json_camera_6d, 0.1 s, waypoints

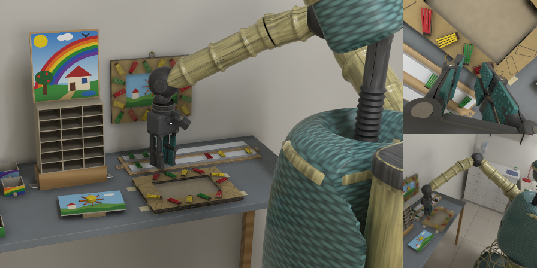R -111 73 1920, -4 93 36, -71 23 -67, 30. Base. Camera 1641, 4 -93 -38
{"arm": {"position": [-0.111, 0.073, 1.920], "rotation": [0.708, 0.281, -0.648, -0.705, 0.234, -0.670], "gripper": 0.030}, "base": [0.000, 0.000, 0.000]}

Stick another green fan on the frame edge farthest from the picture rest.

{"arm": {"position": [-0.102, 0.059, 1.964], "rotation": [0.509, 0.339, -0.791, -0.860, 0.156, -0.486], "gripper": 0.030}, "base": [0.000, 0.000, 0.000]}
